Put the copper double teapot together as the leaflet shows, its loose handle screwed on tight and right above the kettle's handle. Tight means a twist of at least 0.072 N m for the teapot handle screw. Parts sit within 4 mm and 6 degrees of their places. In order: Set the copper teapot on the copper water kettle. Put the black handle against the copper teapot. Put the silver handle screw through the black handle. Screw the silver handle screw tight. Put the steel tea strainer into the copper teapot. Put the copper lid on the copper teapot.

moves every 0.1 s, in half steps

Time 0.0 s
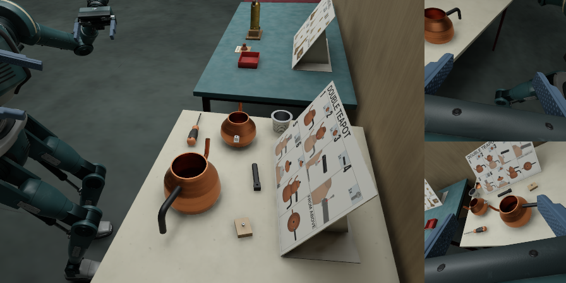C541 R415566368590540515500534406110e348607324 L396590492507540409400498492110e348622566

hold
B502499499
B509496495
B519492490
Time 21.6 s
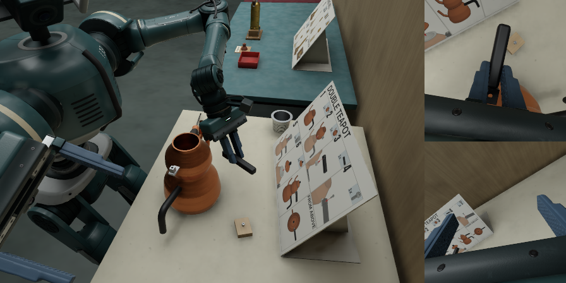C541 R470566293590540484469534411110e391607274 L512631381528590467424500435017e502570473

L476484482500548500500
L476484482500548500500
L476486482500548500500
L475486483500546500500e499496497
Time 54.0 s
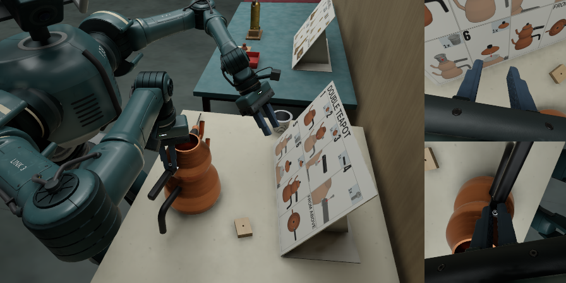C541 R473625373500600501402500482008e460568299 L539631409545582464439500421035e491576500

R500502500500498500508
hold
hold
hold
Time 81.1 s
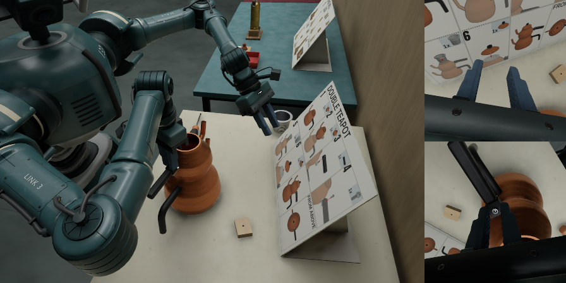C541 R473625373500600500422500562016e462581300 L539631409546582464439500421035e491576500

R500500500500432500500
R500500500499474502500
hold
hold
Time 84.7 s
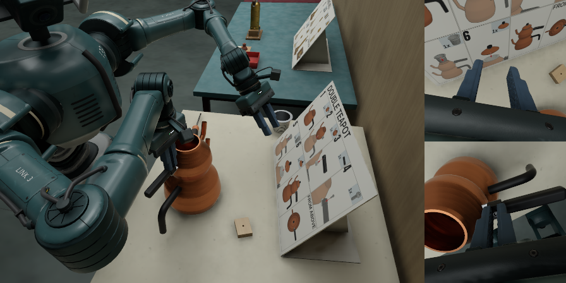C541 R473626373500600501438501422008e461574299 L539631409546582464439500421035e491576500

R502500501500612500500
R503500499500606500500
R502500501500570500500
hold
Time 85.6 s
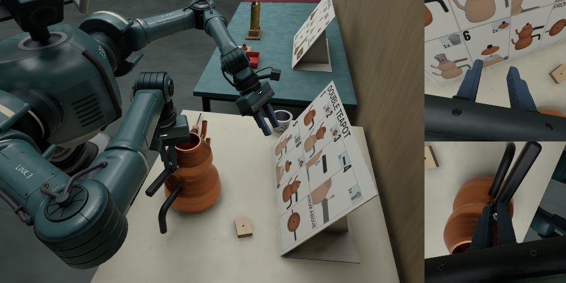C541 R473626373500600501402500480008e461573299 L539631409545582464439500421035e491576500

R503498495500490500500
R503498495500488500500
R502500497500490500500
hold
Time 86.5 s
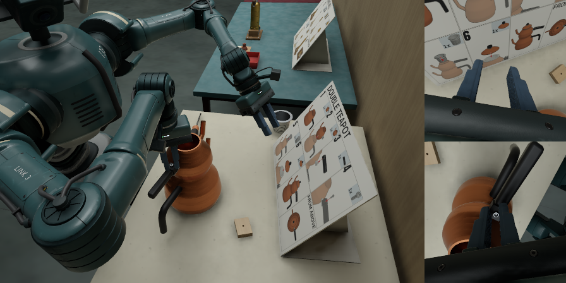C541 R473625372500600501404500473017e461573298 L539631409545582464439500421035e491576500

hold
hold
hold
R498480499 L505504518500498500540
R501460498500498500500 L512508539502496501540
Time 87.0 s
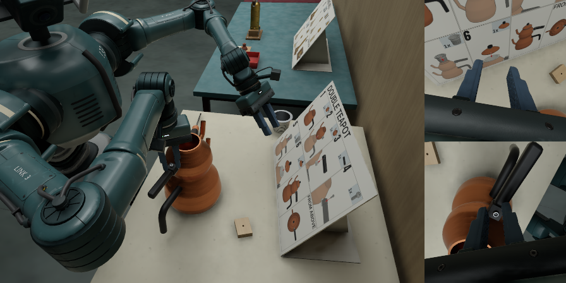C541 R473624372500600501404500473020e461572298 L540631410546582465439500421035e491576500

R513446492494490498500 L517514564502494501540
R526446479489482498500 L523518581502492501540
R543466469486474495500 L527522593502488501540
R554490459483470493500 L528524598502486501539e459506547
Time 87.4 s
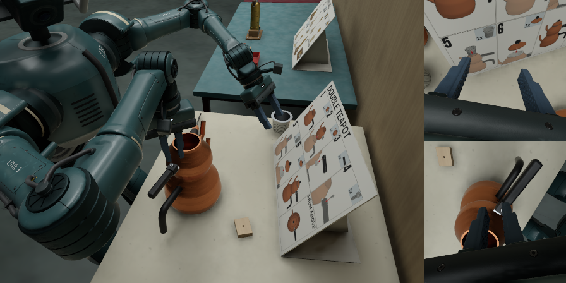C541 R479614368502600495408500462020e460567298 L544635426547582468444500417071e484578509

R558508457481468492500 L530524602501484503500e456502543
R556512460484468492500 L530522602501484503500
R552516463485466490500 L529522599502486501500
R550514466485466487500 L528520598502486501500
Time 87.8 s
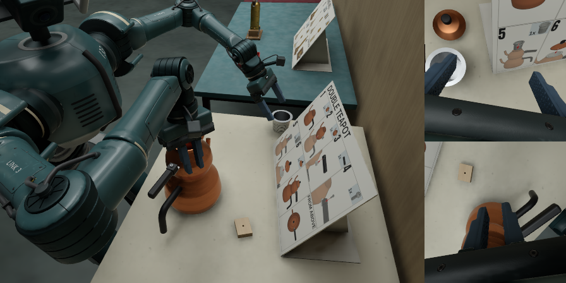C541 R490616359511598484419500441020e459567297 L550640447549583474453500412101e476579518

R548518468485468487500 L527520593502488501500
R547518469487468487500 L524518582502490501500
R547520469487466487500 L519514561502494501500
R547520469488466485500 L511510541500496500500
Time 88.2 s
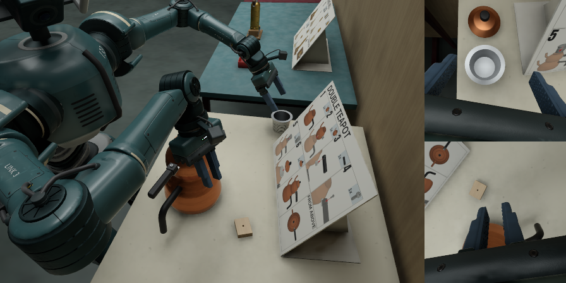C541 R500620352525594479436500423020e458569295 L555643464550584478459500409101e470581522

R548520472490468483500 L505506521
R549520470490468483500 L502502508500498500500
R552522470492466483500e478512478
R553524468492468483500e477512477
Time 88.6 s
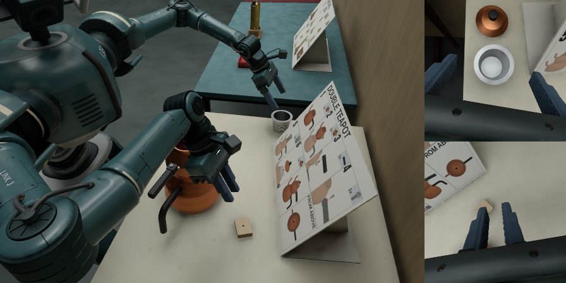C541 R511625346541589480456500410020e454572291 L556644467550584479461500408101e469581522

R552526470494470484500e477518477
R551526471496472485500e475516476
R543522476499478487500e479514481
R531516482498486492500
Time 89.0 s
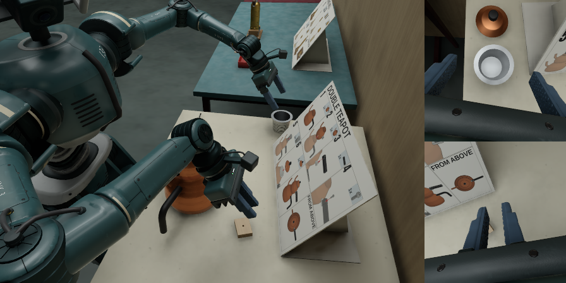C541 R521630339554583486475500403020e449575286 L556644467550584479461500408101e469581522

R517508490499494494500
R507502497499498497500
R500500500
hold
L501502498
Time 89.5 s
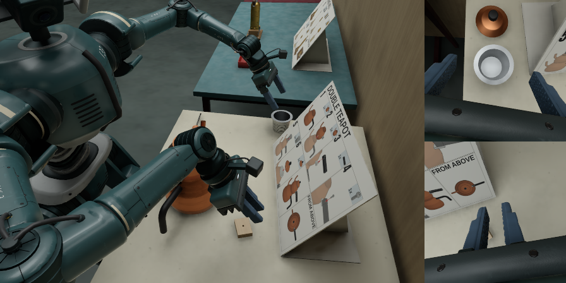C541 R523631338556582487478500403020e449576286 L556644467550584479461500408101e469581522

L506514494
L513530492
L517542490e523502484
L518548491
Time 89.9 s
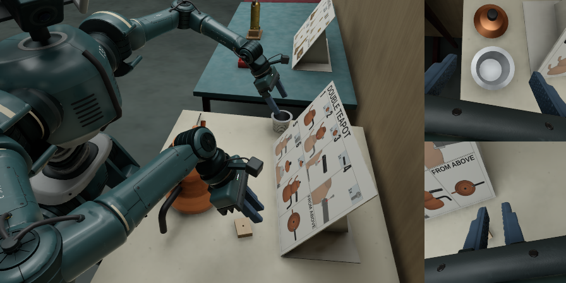C541 R523631338556582487478500403020e449576286 L558649466550584479461500408101e472582520

L516542491
L506540494
L504532498
L501526498
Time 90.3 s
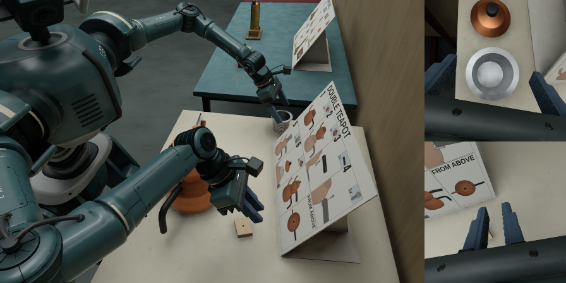C541 R523631338556582487477500403020e449576286 L560658464550584479461500408101e476584517

L500514500
hold
hold
L500500500500500500460
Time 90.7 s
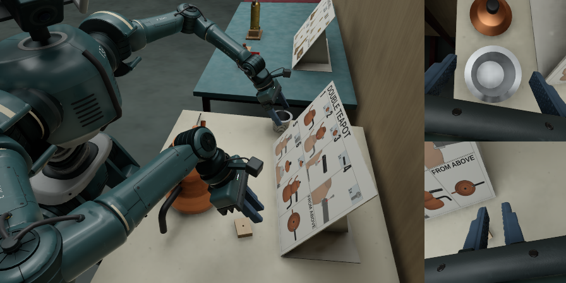C541 R523631338556582487477500403020e449576286 L560660464550584479461500408101e476585517

L500500500500500500460
L500500500500500500460
L500498500500500500460
L500500500500500500460
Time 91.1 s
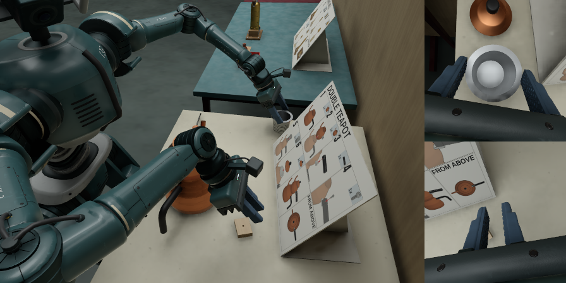C541 R523631338556582487477500403020e449576286 L560660464550584479461500408075e476585517

L500500500500500500490
L500500500500500500490
L500498500500500500490
hold
hold
L500500500
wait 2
L500480500
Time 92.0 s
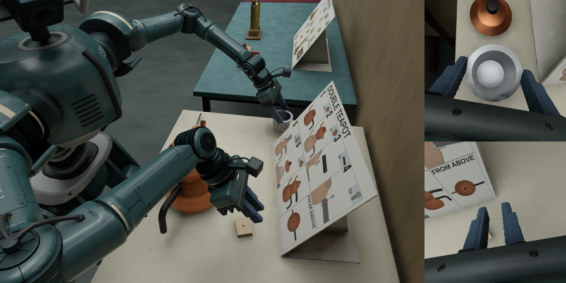C541 R523631338556582487478500403020e449576286 L560659464550584479461500408074e476585517

L498456496500502500500
L486434485500512500500
L470426470500522500500
L453424456500532500500
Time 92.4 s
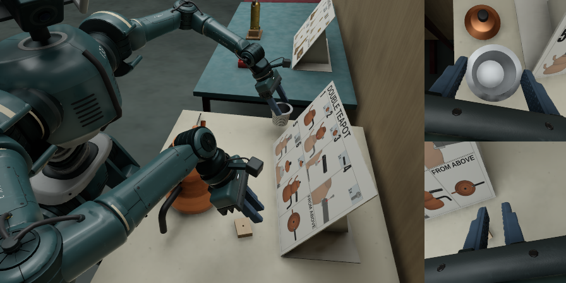C541 R523631338556582487478500403020e449576286 L557647461548584475454500411074e473582520

L442428446500536500500
L439436444500538500500
L439444444500540500500
L440450445499540502500
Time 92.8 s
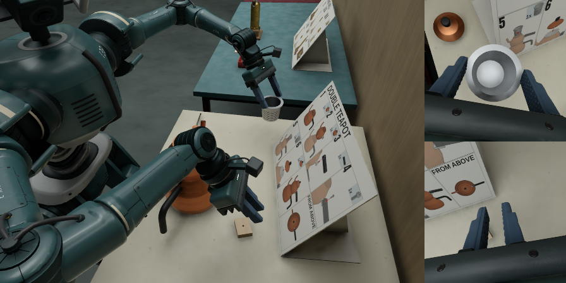C541 R523631338556582487478500403020e449576286 L545634450540584463431501427074e469579522

L444452448499540502500e497484501
L443454449500540500500
L443456449500540500500
L443458449502538501500
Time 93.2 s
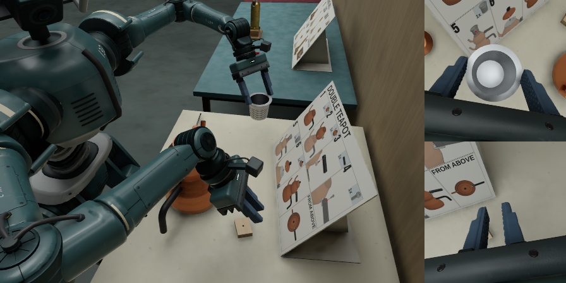C541 R523631338556582487477500403020e449575286 L532624439528584453413500450074e469576523

L444458450500538500500
L443456449500540500500
L441456448499540502500
L439456447499540502500
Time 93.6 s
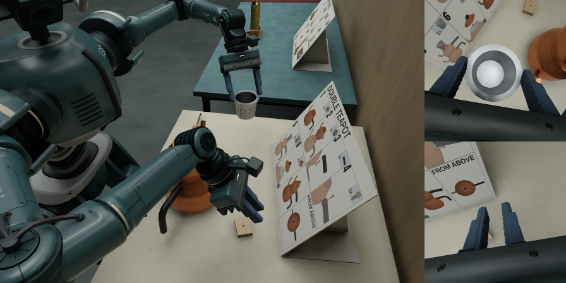C541 R523631338556582487477500403020e449575286 L520615429513584447403500476074e472574520

L437458447500540500500
L433454445500540500500e527476475
L431452441500538500500e530472470
L431454441500534500500e532470464
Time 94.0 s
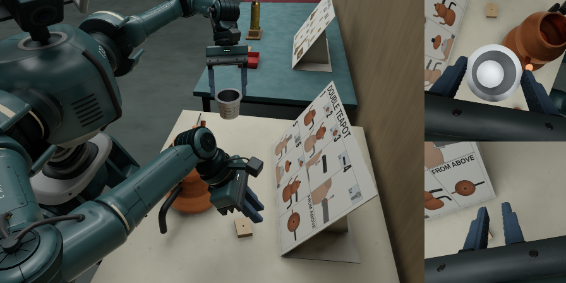C541 R523631338556582487477500403020e449576286 L507605417498584446400500505074e478570515

L433456445500530500500
L449466458499522502500
L466478472499514502500
L483488486500508500500
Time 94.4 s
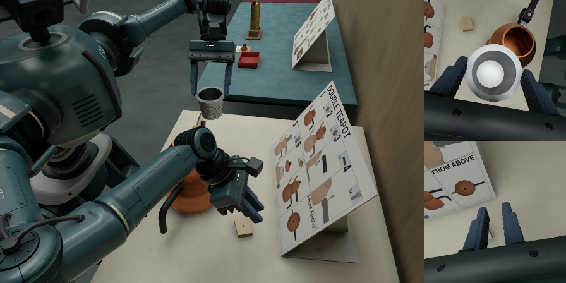C541 R523631338556582487477500403020e449576286 L496598408488584447402500522074e483565509

hold
hold
hold
L488504485
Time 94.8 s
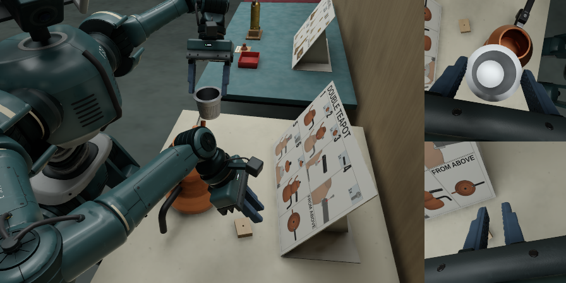C541 R523631338556582487478500403020e449576286 L495597408488584447403500523074e483565508

L472506469
L455508453
L449510444
L445512441
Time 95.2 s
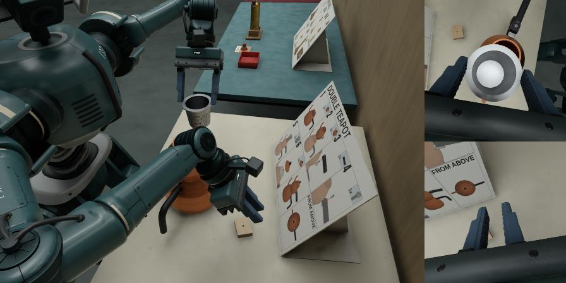C541 R523631338556582487477500403020e449576286 L487599399488584447403500523074e488562502

L451514448499500502500
L467524463e517490468
L483536482
L494544494
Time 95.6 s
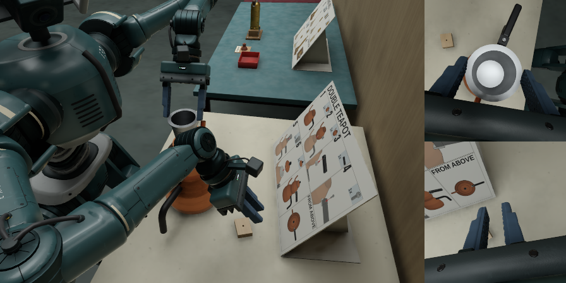C541 R523631338556582487477500403020e449576286 L480604391487584447403500523074e492561494

L498548499
L500546500
L502544501
L502540501
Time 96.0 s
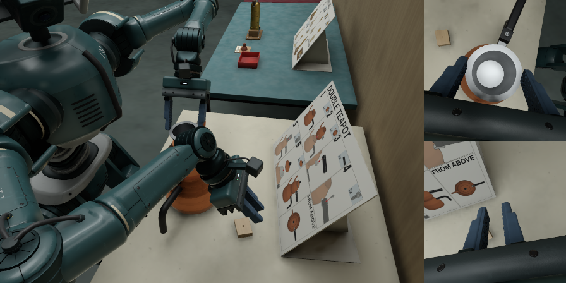C541 R523631338556582487478500403020e449576286 L479614390487584447403500523074e493565494

L500534500
L500528500
L500524500
L499516502
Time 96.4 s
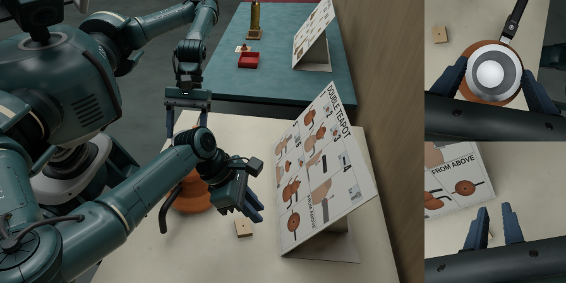C541 R523631338556582487477500403020e449576286 L479620390487584447403500523074e494568494

hold
hold
hold
L500500500500500500522
hold
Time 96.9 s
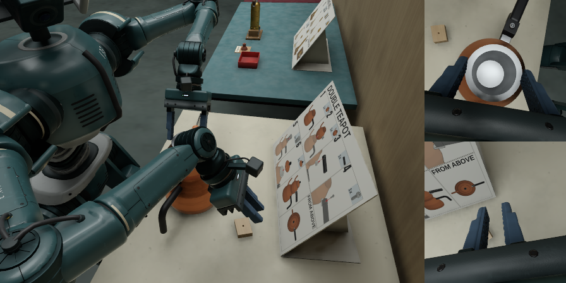C541 R523631338556582487477500403020e449576286 L479621390488584447403500523076e494569494

hold
hold
hold
hold
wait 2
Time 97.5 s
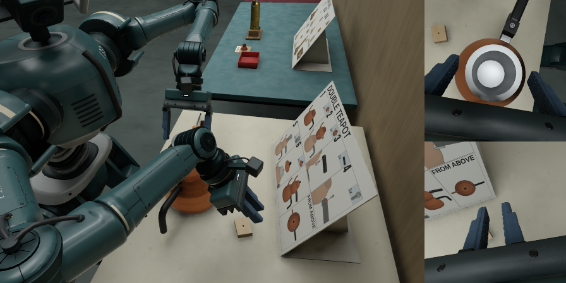C541 R523631338556582487477500403020e449576286 L479621390488584447403500523096e494569494

L500478500e497482498
L501454503500500500460
L502440516500496500460
L501442537500492500460
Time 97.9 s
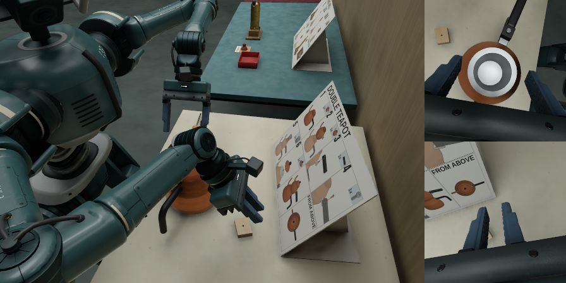C541 R523631338556582487477500403020e449576286 L480613392488584447402500522084e492565496

L505464571500484500466
L511490599500478500500
L519510612500472500500
L526518612500470500500
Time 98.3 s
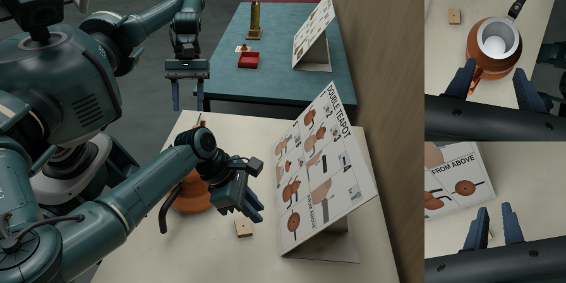C541 R523631338556582487478500403020e449576286 L482609410496584445400500507050e478568515

L534524610502468501500
L543528608502466501500
L550534604502464501500
L558536600500462500500
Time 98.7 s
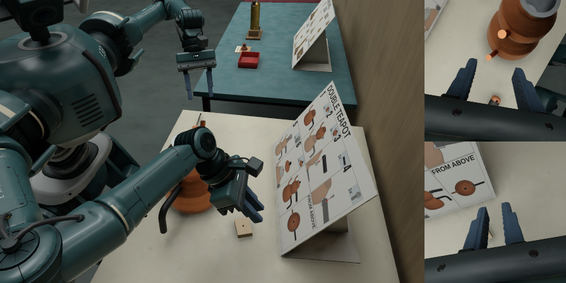C541 R523631338556582487478500403020e449576286 L490615432509584446402500482050e454577530

L564538594501462498500
L572540587503460499500
L580540578502460501500
L587542571500460500500
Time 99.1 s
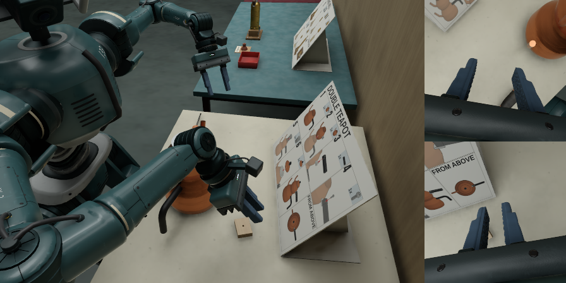C541 R523631338556582487478500403020e449576286 L505623451524584451410500456050e442580534

L593542563500460500500
L597542553501460498500
L602542542501460498500
L606542533500460500500
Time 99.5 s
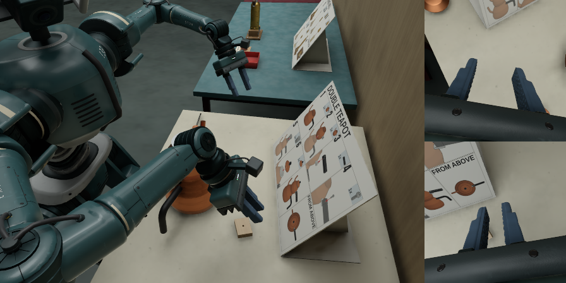C541 R523631338556582487477500403020e449576286 L525632462537584460427500432050e447580533

Re499500502 L611542522500460500500e574492473
Re499500502 L612540513501462498500e581490466
L613536504501464498500
L610536497501464498500
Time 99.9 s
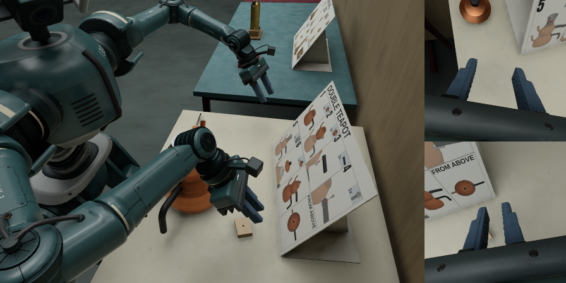C541 R523631338556582487477500403020e449576286 L548641466546584472448500414050e464579526

L610534487498466499500
L610532480498470499500
L604528474501474498500
L594526472501476498500e574508422
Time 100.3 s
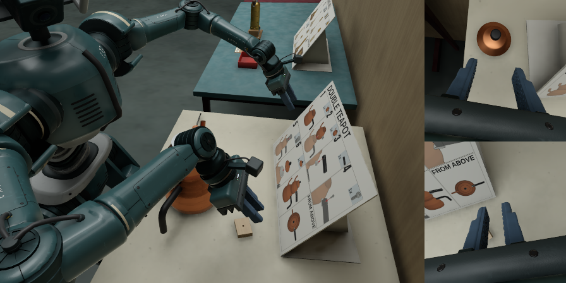C541 R523631338556582487477500403020e449576286 L570648464551584483468500405050e481581512

L571520473499482497500e556508434
L549510478499490497500e537508453
L523504487500496500500e517502475
L509500494500498500500
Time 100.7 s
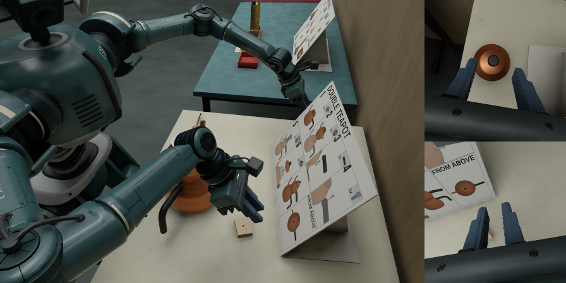C541 R523631338556582487478500403020e449576286 L581651460553584487477500403050e490582502

hold
hold
L508512496
L516528494
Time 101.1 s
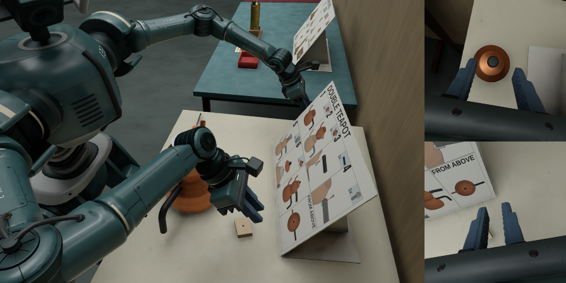C541 R523631338556582487478500403020e449576286 L581652460553584488477500403050e490582501

L523542494
L525546495
L518544495
L512538496
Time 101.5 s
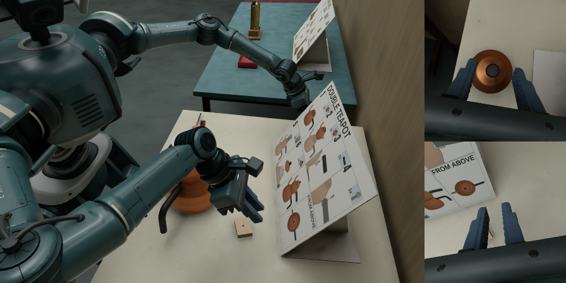C541 R523631338556582487477500403020e449576286 L586661459553584488477500403050e494588495

L506530499
L502524501
L500514500
hold
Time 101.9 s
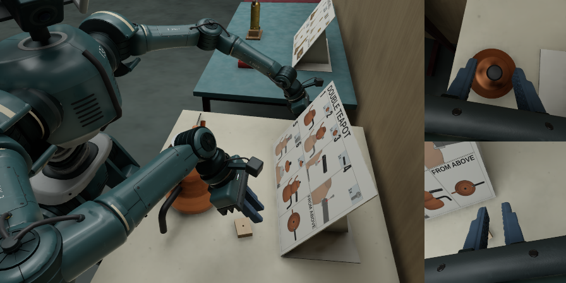C541 R523631338556582487477500403020e449576286 L587667459553584488477500403050e495591493

hold
L500500500500500500460
L500500500500500500460
L500500500500500500460
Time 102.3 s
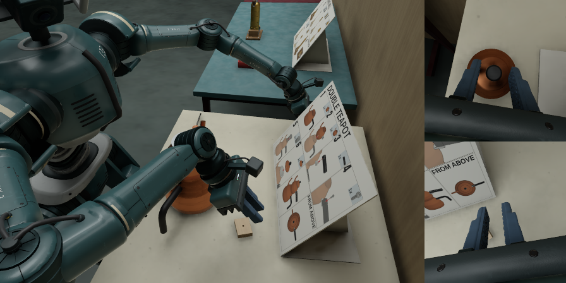C541 R523631338556582487477500403020e449576286 L587666458553584488477500403035e495591493

L500500500500500500465
hold
hold
hold
hold
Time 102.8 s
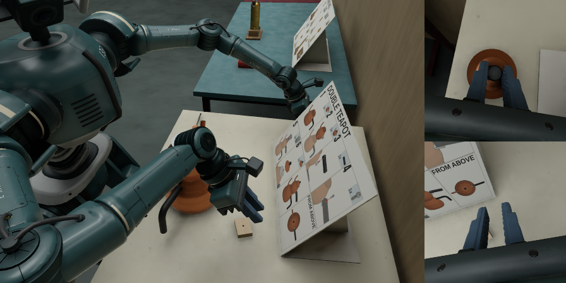C541 R523631338556582487477500403020e449576286 L587667458553584488477500403020e495591493

L500480500
L496456499500502500500
L477434502501510498500
L454424503500518500500
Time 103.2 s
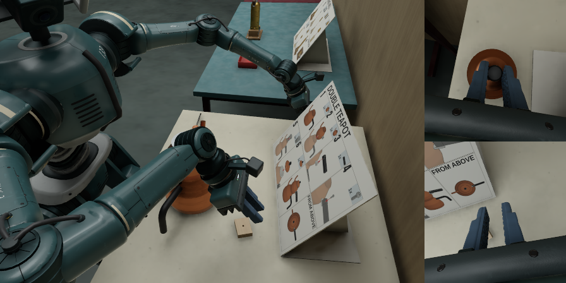C541 R523631338556582487477500403020e449576286 L585659458553584486474500403020e493587497

L433422503500524500500
L417422497500530500500
L412426491500534500500
L411428486499536502500
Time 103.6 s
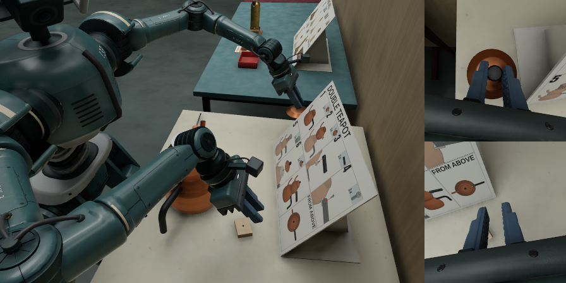C541 R523631338556582487478500403020e449576286 L570643458550583476456501410020e482580512

L409432482499538502500e445478550
L406432478499540502500
L410434473499542502500
L412438470500542500500
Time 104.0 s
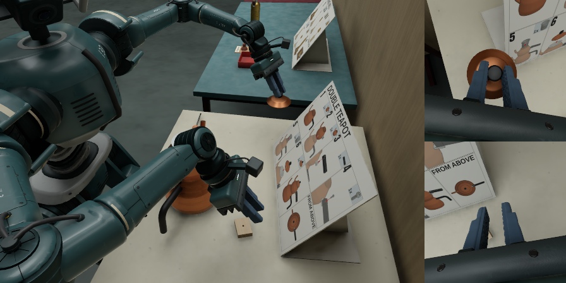C541 R523631338556582487477500403020e449575286 L551628454541584463433500426020e471576521

L415442465502540501500
L415442462502540501500
L418444457499542502500
L418446454499542502500
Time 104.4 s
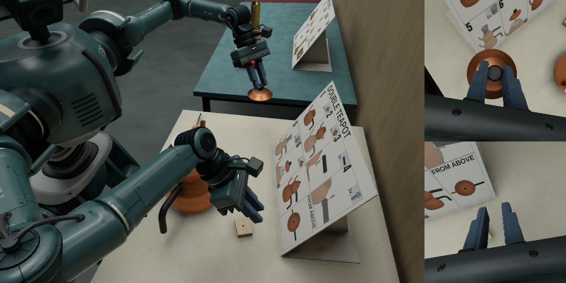C541 R523631338556582487478500403020e449575286 L533616446529584453415501448020e465575525

L419448448499540502500
L420448443500540500500
L419450438500542500500
L421452432500542500500e525474481
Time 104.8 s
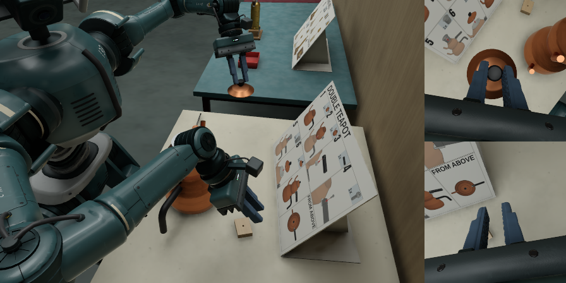C541 R523631338556582487477500403020e449575286 L516605435514584447403501475020e466573524

L421458425499540502500
L422464419499538502500
L427476412500536500500
L433492409500534500500
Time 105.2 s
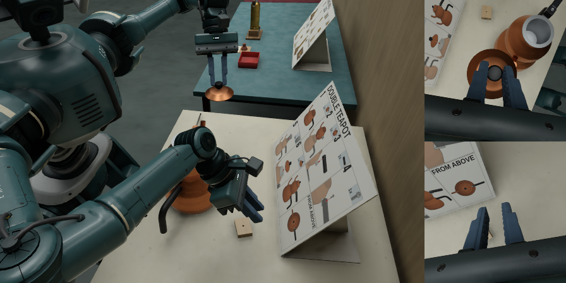C541 R523631338556582487477500403020e449576286 L500598418499584446400501502020e475567517

L446516415499530502500e554478442
L460538430499524502500e546494449
L478546458500518500500e531504465
L491542482498512499500
